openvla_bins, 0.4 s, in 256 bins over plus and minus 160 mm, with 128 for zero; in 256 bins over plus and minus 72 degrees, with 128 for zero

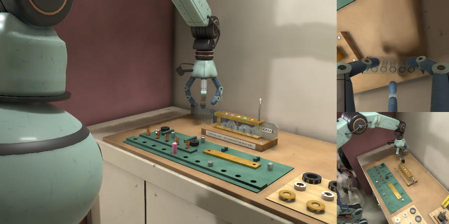R 118 -29 1180, 0 97 25, 8 -25 97, 62, tips 0 -39 141, 34 20 141, -34 19 141. Base. Camera 341, 1 -97 -26

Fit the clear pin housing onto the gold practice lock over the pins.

128 135 130 128 128 128 111 128 128 128 128 128 128 128 128 128 128 128 128
